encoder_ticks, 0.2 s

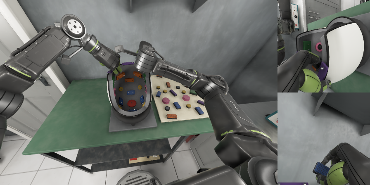R joints 82 33 -65 111 10 -96 88, 609 -152 301, 72 0 -70, 62 -46 64, 12, tips 15 28 124, 15 65 125, 6 44 65, -10 42 58, -22 41 53. L joints 96 19 -68 74 104 -82 -89, 556 -3 258, 58 -19 -79, 62 73 28, 15, tips 15 -32 124, 25 -61 125, 7 -61 125, -10 -43 56, -22 -42 51. Torso joints 434. Base. Camera 106 -20 503, 71 -18 -68, -24 -97 0
2983,2428,1311,3315,2156,954,3055,12,15,28,124,15,65,125,6,44,65,-10,42,58,-22,41,53,3144,2267,1278,2885,3235,1120,1033,15,15,-32,124,25,-61,125,7,-61,125,-10,-43,56,-22,-42,51,434,0,0,2048

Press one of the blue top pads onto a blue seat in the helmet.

2986,2427,1271,3399,2088,961,3034,0,16,40,121,17,51,122,6,45,64,-11,43,56,-22,41,52,3148,2268,1265,2887,3244,1126,1029,1,22,-82,91,20,-35,112,5,-37,111,-10,-42,56,-22,-42,51,435,0,0,2048
